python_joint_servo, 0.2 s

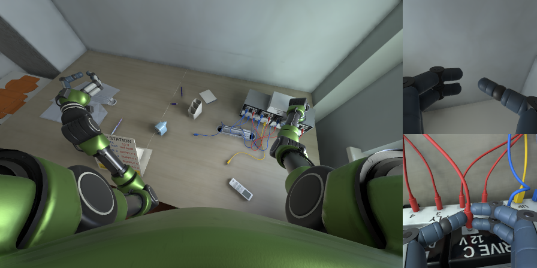R joints 32 36 51 -34 -79 -94, 586 -584 848, 11 6 -99, 37 93 10, 4, tips 0 -12 128, 12 10 130, -12 9 131. L joints 35 0 141 1 -41 -90, 539 433 1314, 99 -9 13, 8 99 11, 20, tips 0 19 129, 12 -18 131, -12 -18 131. Torso joints 668. Base. Head 0 62. Camera 98 -1 1655, 47 0 -88, 0 -100 0
right.servo_j([0.552, 0.635, 0.893, -0.588, -1.373, -1.640])
right.gripper.move(0.004)
right.move_thumb(0.000, -0.012, 0.128)
right.move_index(0.012, 0.010, 0.130)
right.move_middle(-0.012, 0.009, 0.131)
left.servo_j([0.618, -0.002, 2.459, 0.011, -0.709, -1.578])
left.gripper.move(0.020)
left.move_thumb(0.000, 0.019, 0.129)
left.move_index(0.012, -0.018, 0.131)
left.move_middle(-0.012, -0.018, 0.131)
torso.move(0.668)
base.move(0.000, 0.000, 0.000)
head.move(-0.001, 1.081)

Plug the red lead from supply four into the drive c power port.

right.servo_j([0.550, 0.658, 0.853, -0.591, -1.360, -1.628])
right.gripper.move(0.000)
right.move_thumb(0.000, -0.003, 0.124)
right.move_index(0.012, 0.000, 0.125)
right.move_middle(-0.012, 0.001, 0.125)
left.servo_j([0.616, -0.002, 2.458, 0.008, -0.709, -1.576])
head.move(-0.002, 1.081)
